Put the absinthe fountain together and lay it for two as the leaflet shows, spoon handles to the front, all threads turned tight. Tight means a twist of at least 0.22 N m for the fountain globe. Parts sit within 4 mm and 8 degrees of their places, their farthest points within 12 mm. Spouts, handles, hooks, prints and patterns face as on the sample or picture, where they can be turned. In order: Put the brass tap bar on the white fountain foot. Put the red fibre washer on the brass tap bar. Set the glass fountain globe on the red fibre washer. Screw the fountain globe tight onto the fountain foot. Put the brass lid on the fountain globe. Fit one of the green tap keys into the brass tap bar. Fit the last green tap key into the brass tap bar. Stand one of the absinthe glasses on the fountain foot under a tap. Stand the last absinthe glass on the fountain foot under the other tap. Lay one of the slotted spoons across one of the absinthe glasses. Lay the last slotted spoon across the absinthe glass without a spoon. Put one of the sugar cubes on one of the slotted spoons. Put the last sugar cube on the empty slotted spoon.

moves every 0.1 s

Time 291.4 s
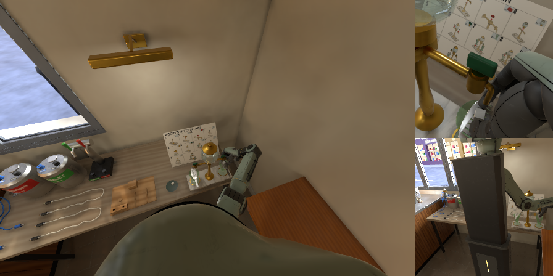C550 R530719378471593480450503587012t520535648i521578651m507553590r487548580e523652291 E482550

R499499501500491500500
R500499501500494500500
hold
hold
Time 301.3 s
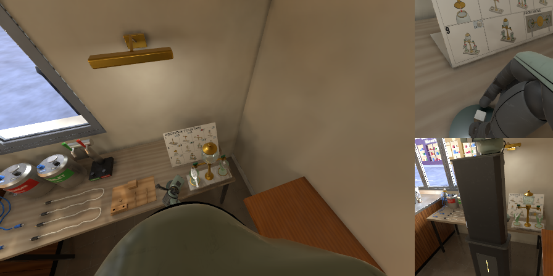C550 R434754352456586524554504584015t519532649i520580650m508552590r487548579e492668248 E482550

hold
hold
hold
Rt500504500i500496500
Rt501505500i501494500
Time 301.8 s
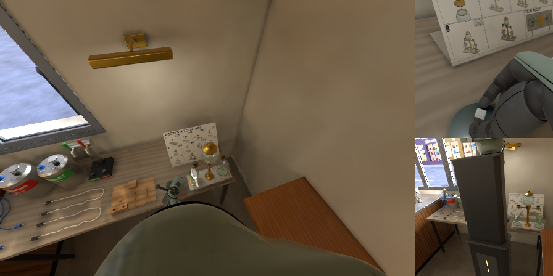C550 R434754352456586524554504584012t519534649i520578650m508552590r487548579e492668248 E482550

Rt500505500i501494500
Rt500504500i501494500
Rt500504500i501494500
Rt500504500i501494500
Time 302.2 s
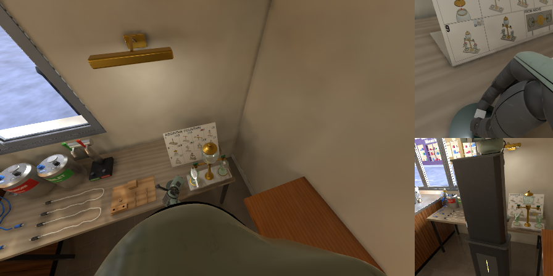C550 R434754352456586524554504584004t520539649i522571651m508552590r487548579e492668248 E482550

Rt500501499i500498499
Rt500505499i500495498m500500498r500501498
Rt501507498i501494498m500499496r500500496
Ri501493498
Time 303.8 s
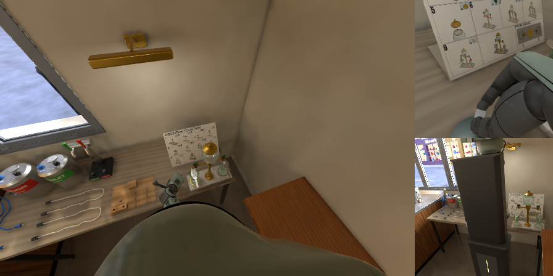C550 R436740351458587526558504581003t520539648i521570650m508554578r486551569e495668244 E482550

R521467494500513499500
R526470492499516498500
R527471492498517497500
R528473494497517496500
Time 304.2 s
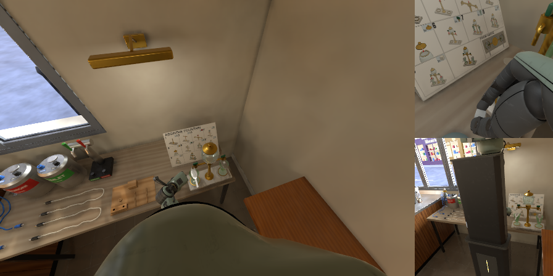C550 R448726348468588533576503565003t520539648i521570650m508554578r486551569e498668239 E482550

R529473496497517496500
R532474497497517497500
R537476498498517498500
R542480498500515500500
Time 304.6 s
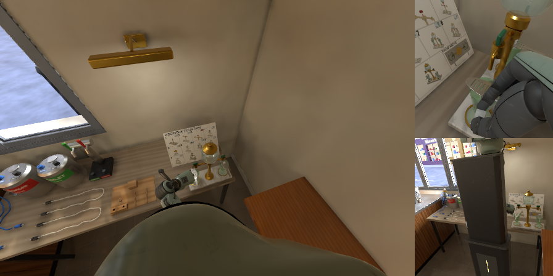C550 R463715347479590537589503545003t520539648i521570650m508554578r486551569e499668238 E482550

R546486497503512502500
R539495502505509503500
R524505514506507503500
R510510520504505501500
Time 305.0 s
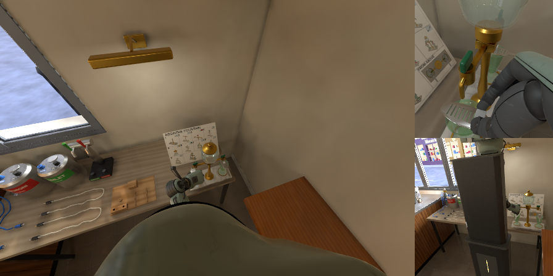C549 R477714351479587545594505534003t520539648i521570650m508554578r486551569e500668234 E482550

R500509518
R497506512
hold
hold
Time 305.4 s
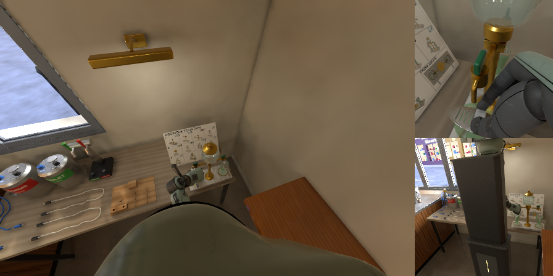C550 R476716355480587546594504533003t520539648i521570650m508554578r486551569e498668237 E482550

hold
hold
R497502505499502500500
R496504509499503499500
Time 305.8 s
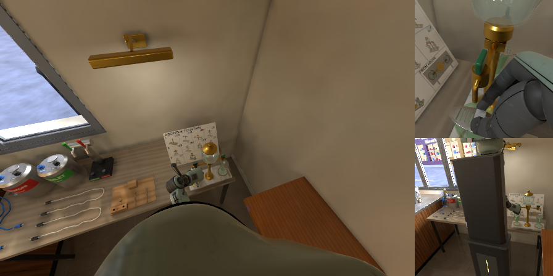C550 R476717356481587546595504531003t520539648i521570650m508554578r486551569e497668239 E482550

R497506507499502499500
R499507502
R500504500
hold
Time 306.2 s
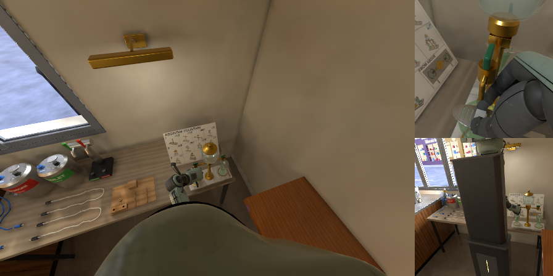C550 R475719357482587545595504530003t520539648i521570650m508554578r486551569e496668242 E482550

hold
hold
Rt500505499i501495499
Rt500502500i500498500
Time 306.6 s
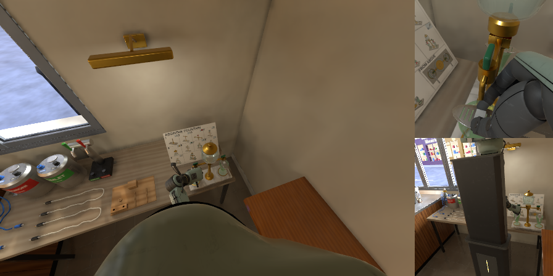C550 R475719357482587545595504530004t519539649i521570651m508554578r486551569e496668241 E482550

Rt500499500i500501500
hold
Rt500499500
Ri500501500
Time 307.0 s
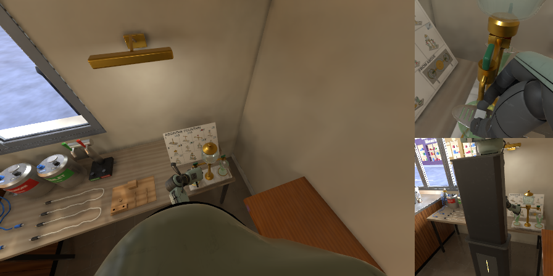C550 R475719357482587545595504530006t519538649i521572651m508554578r486551569e496668241 E482550

Rt500497500i499503500
Rt501495500i499506500m500500502r500499503
Rt500496500r500499506
Rt500499500m500498506r501498507
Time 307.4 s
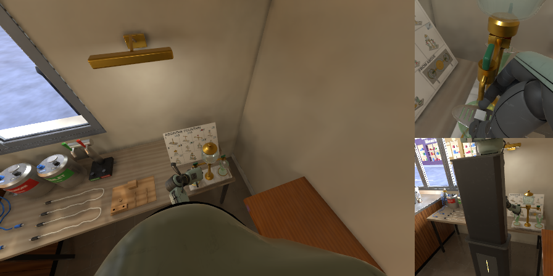C550 R475719357482587545595504530013t519533649i521577651m508554580r486550574e496668241 E482550

Rt500501500m500499504r501499506
Rr500499504
Rm500500503
hold
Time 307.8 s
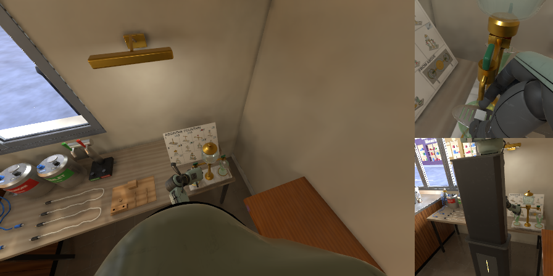C550 R475719357482587545595504530012t520534649i520578651m508552585r486549579e496668241 E482550

Rm500500503
Rm500500503
hold
R500499500m499500503r500500501
R499495497
R498490493
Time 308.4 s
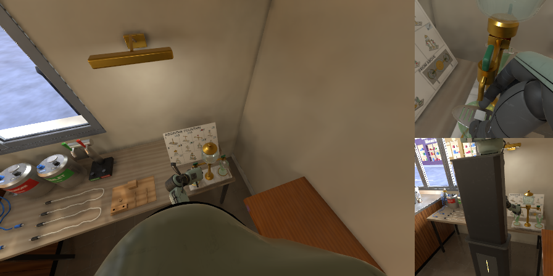C550 R475718356482587545595504530011t520534649i521578651m508552589r486548580e496668241 E482550

R492485488
R484482484
R477484482
R471487482
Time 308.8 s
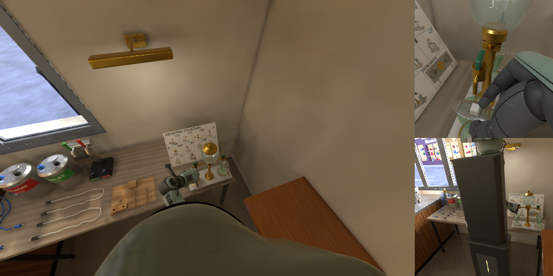C550 R469711350483587546595503530011t520534649i521578651m508552590r486549580e498668239 E482550

R468489483
R467490484
R469493485
R473494487
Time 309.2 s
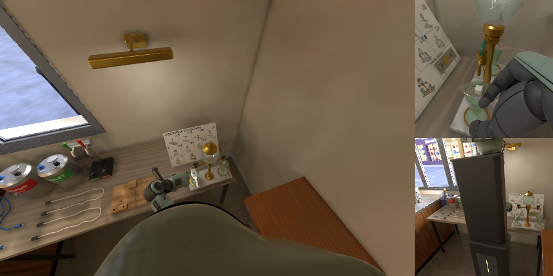C550 R455707343483587546595503530011t520534649i521578651m508552590r486549580e496668242 E482550

R479496491
R486498494
R493499497
hold
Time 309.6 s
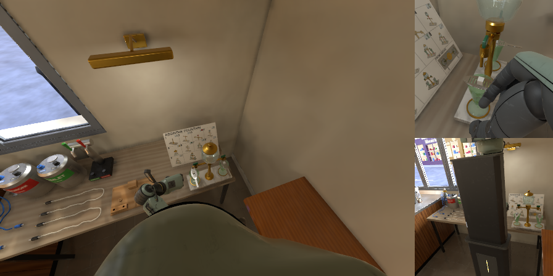C550 R449705340483587546595503530011t520534649i521578651m508552590r486549580e494668244 E482550

hold
R500500500
hold
Rt500495501i499507501
Rt499481503i498522502
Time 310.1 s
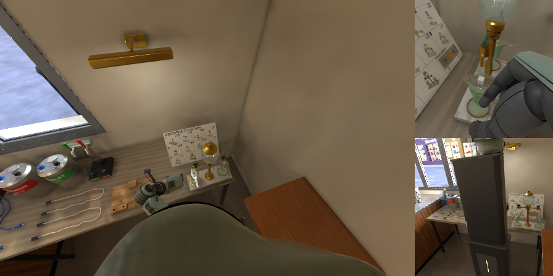C550 R449705340482587545595504530017t519531650i520583651m508552590r486549580e494668244 E482550

Rt500465501i499533500
Rt500462498i500533498
Rt501472496i501522497
Ri500513497
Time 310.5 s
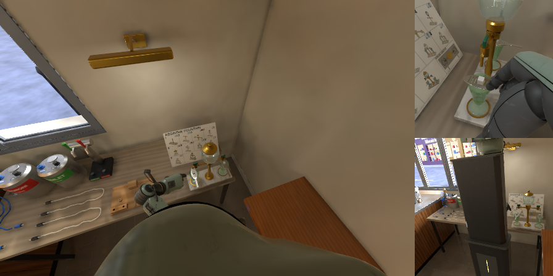C550 R449705340482587545595504530078t520489648i520621650m507552590r486549580e494668244 E482550

hold
hold
R507501500499498500500t500501501i500498501
R514503499498495500500t500505501i500494501
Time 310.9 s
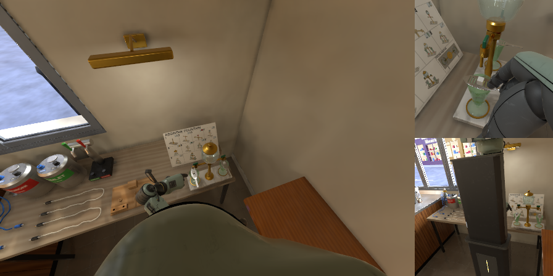C550 R451706339481588544595504532081t520487647i519623649m507552590r486549580e495668243 E482550

R521504499496491500500t500509501i500491501
R524505499493488500500t500511501i500491500
R525505499491486500500t500509500i500491500
R525505499490485500500t500506500i500491500
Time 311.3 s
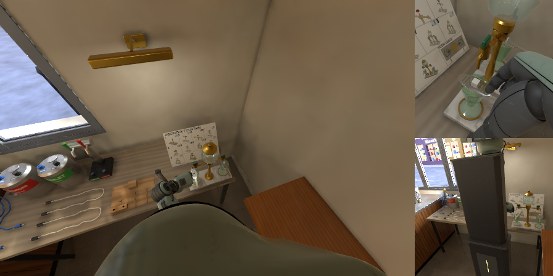C550 R460708339474592529587509549061t520501651i519610650m507552590r486549580e501668236 E482550

R523505500490485499500t500504498i500490500
R522505499490485498500t499503499i500490494
R521505499490485497500t500506500i501489488
R520506499491485496500t500508499i502491484
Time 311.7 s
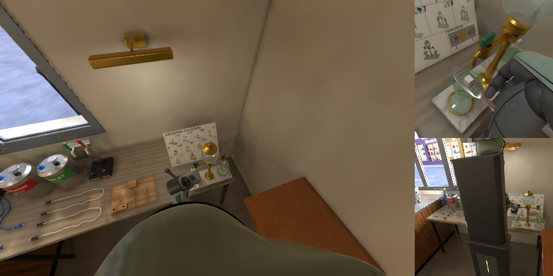C550 R470711337473596508574516566048t520506649i520594640m507552590r486549580e500667232 E482550

R520506500492484496500t500509494i502492487
R521506499493483495500t501511487i502492493
R522506499494483495500t502511482i501491498
R522507498495483495500t502510486i501493500
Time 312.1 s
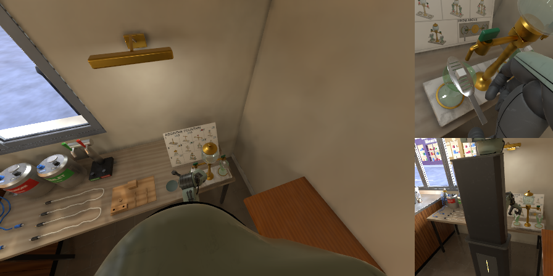C550 R480714336479597491556519581027t522522633i523583630m507552590r486549580e498667232 E482550

R522507499496483495500t501509493i501495500
R522506499497482496500t500509498i500495500
R523505500498482496500t500507500i500497500
R523506500499482496500t500503500
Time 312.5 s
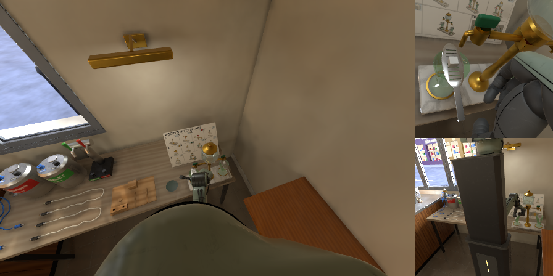C550 R490716336489598483533520592014t522532629i523578631m507552590r486549580e496667231 E482550

R523506501499482496500t500502500
R523505501499482497500t500502500
R523504502500481497500t500500499i500498499
R524504503501481497500t501503498i501495498m500500498r500500498
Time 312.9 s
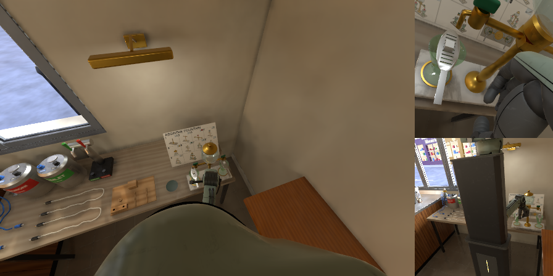C550 R501719336498598480506520598012t522533628i523577630m507552590r486549580e494668233 E482550

R523504504501481497500t500501500i500499500m500501500r501500500
R523503504501481498500t500503500i500498500m500500499r500500499
R523502505501482498500t500500501i500502501m500500501r500500501
R523502506501482498500
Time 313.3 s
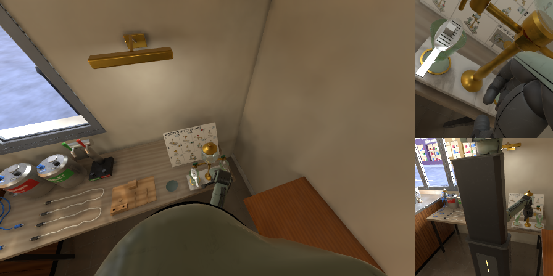C550 R512720339506598483479518596010t522535629i524577630m508552589r487549579e494668238 E482550

R523502508501481499500
R523501508501481500500
R522500509502482500500
R522499510502482500500
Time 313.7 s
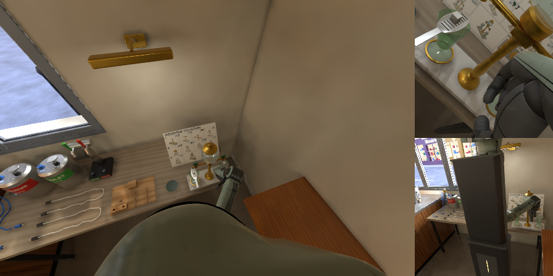C550 R522720343511599488453516587011t522535629i524577631m508552589r487549580e497668247 E482550

R521498510501481500500
R520497511501481501500
R518496512501482502500
R518495512501482502500
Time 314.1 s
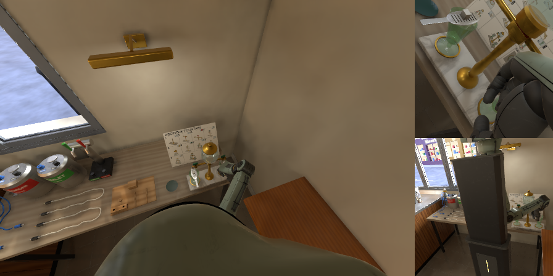C550 R530719348512599493430513570011t522535629i524577631m508552589r487549580e505666259 E482550

R517493512501482502500
R516492512501482503500
R515491512501482503500
R514490513501481503500
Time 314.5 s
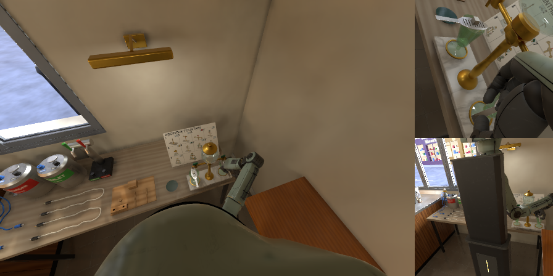C550 R537715354509600498412509547011t522535629i524577631m508552589r487549580e514662271 E482550

R513489513500482503500
R512489513500482504500
R510490512499482504500
R509491511499482503500
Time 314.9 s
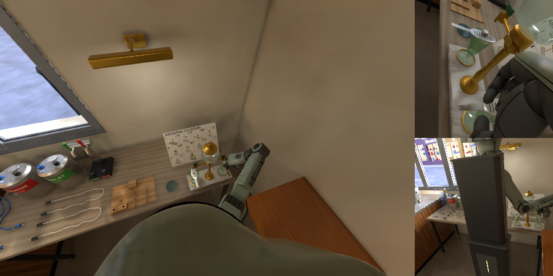C550 R542711359503600499402503521011t522535629i524577631m508552589r487549580e523655285 E482550

R506494510500482503500
R504497508500482504500
R501503505499484503500
R497508502500487502500
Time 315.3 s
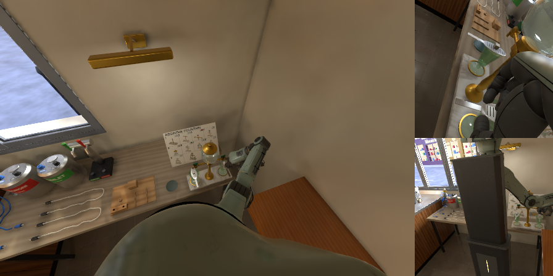C550 R543711362498600499400498495011t522535629i524577631m508552589r487549580e529646296 E482550

R494512498500491501500
R493512497500495500500
R496507497
hold
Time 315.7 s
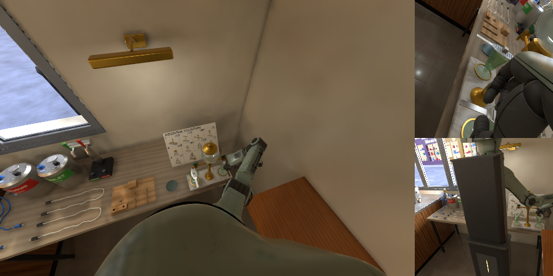C550 R541715361498600499401498488011t522535629i524577631m508552589r487549580e528646298 E482550

R500500500
hold
hold
hold
R496503497
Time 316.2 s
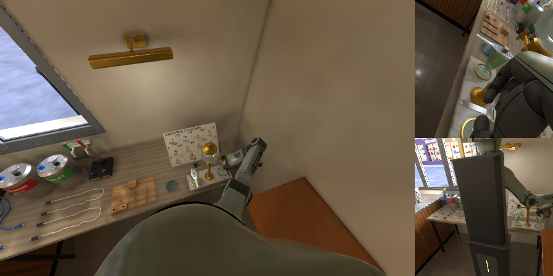C550 R541715361498600499401498488011t522535629i524577631m508552589r487549580e528646297 E482550

R492508494
R489513492
R489517492
R492516495
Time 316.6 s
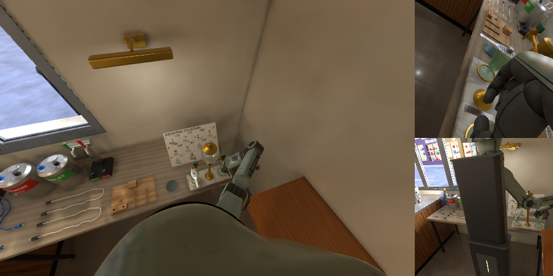C550 R537720358498600499401498488011t522535629i524577631m508552589r487549580e525649294 E482550

R497514497
R500511500
R500509500
hold
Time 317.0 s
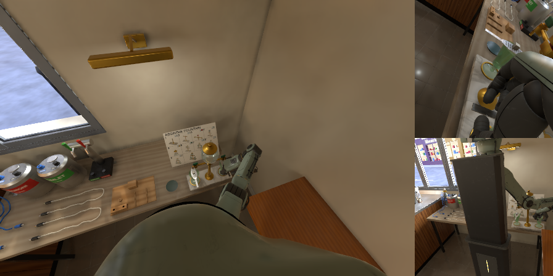C550 R536726358498600499401498488011t522535629i524577631m508552589r487549580e525649294 E482550

hold
hold
R500500500
hold
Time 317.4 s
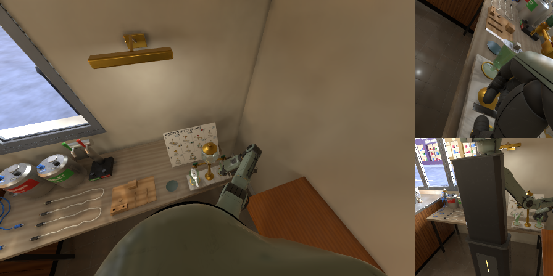C550 R536726358498600499401498488011t522535629i524577631m508552589r487549580e525649295 E482550

Rt500502500i500498500
Rt500505500i500495500
Ri500495500
Ri500495500
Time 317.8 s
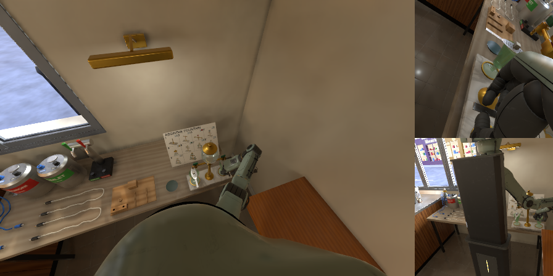C550 R536726358498600499401498488004t522539629i524573631m508552589r487549580e525649295 E482550

Ri501495500
Rt500501500i501495500
Rt500503500i501495500
Rt500504500i500495500
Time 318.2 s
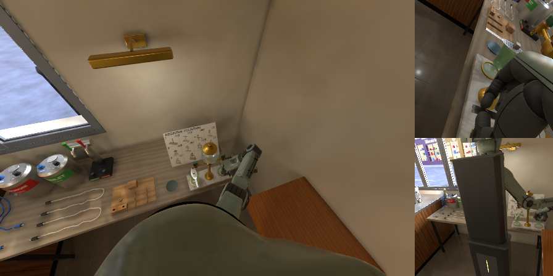C550 R536726358498600499401498488000t522541629i525567631m508552589r487549580e525649295 E482550

Rt500504500i500495500
Rt500501499i500498499
Rt501503497i501496497m500500497r500500497
Rm500500496r500500496
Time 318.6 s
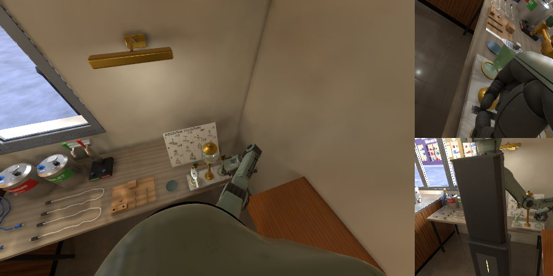C550 R536726358498600499401498488000t522541629i525566631m508552588r487549578e525649294 E482550

Rt501505498i501495498m500500496
Rm500500496r500500497
Rm500500496r500500497
hold
